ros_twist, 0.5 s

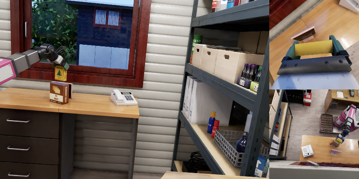R 297 701 265, 34 67 -66, 89 -46 -1, 84. Camera 752 -988 516, 4 98 -22, 100 -2 9

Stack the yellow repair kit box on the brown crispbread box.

twist: {linear: {x: -0.012, y: 0.014, z: -0.048}, angular: {x: 0.00, y: 0.00, z: 0.00}}
gripper: {position: 0.082}
